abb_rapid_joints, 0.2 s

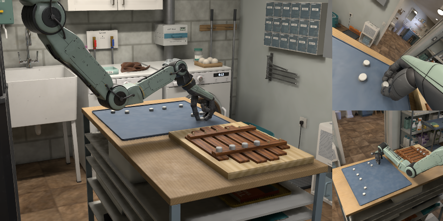R joints -22 34 74 -17 -75 27, 757 232 24, 0 0 -100, 99 -10 0, 15, tips 20 37 149, 31 71 151, 8 72 150, -13 48 80. Torso joints 661. Base. Camera 27 -1492 568, 30 92 -27, 95 -31 0
MoveAbsJ [-22.2,34.3,74.2,-17.0,-75.3,27.4], vmax, fine, tool0;
g_MoveTo 15.2;
Set_thumb [19.7,36.9,149.3];
Set_index [31.4,70.5,150.7];
Set_middle [8.3,72.0,150.1];
Set_ring [-13.3,48.0,79.7];
Set_torso [660.7];
Set_base [0.0,0.0,0.0];

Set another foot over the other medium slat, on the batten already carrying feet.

MoveAbsJ [-22.2,34.2,74.1,-17.1,-75.2,27.4], vmax, fine, tool0;
g_MoveTo 0.2;
Set_thumb [20.2,49.0,145.8];
Set_index [30.3,68.3,148.6];
Set_middle [7.8,65.3,148.2];
Set_ring [-13.3,48.5,76.3];
